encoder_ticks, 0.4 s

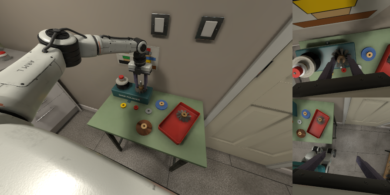R joints 143 67 -105 115 -56 112 -128, 320 -312 373, 0 0 -100, 0 -100 0, 128. L joints 97 29 -112 60 105 -77 32, 596 252 108, 0 0 -100, 7 -100 0, 50. Torso joints 338. Base. Head 22 48. Camera 143 30 546, 62 25 -74, 38 -93 0
3673,2810,856,3358,1409,3319,593,128,3151,2377,770,2733,3243,1173,2414,50,338,0,0,2048,2301,2589

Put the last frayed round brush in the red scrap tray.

3673,2810,856,3358,1410,3319,593,128,3153,2377,771,2734,3243,1171,2414,0,338,0,0,2048,2300,2589
